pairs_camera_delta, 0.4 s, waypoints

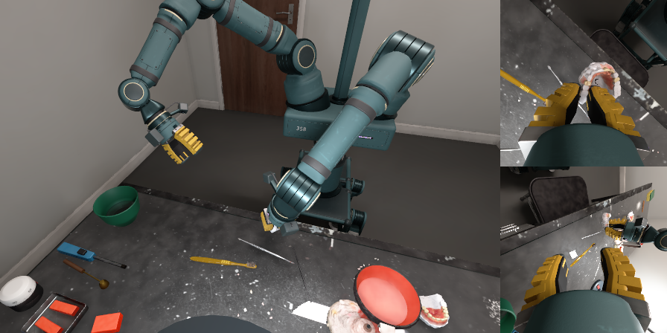R -165 -35 671, 63 73 27, 67 -33 -66, 48. L 63 147 651, -16 52 84, 96 -13 26, 7. Camera 618, -2 -77 -64

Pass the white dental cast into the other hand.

R: position x=+41 y=+78 z=+9 rotation rx=-3.3 ry=+6.3 rz=-5.0 grip=-1 | L: position x=-82 y=-15 z=+13 rotation rx=+6.3 ry=-18.3 rz=-14.4 grip=-6
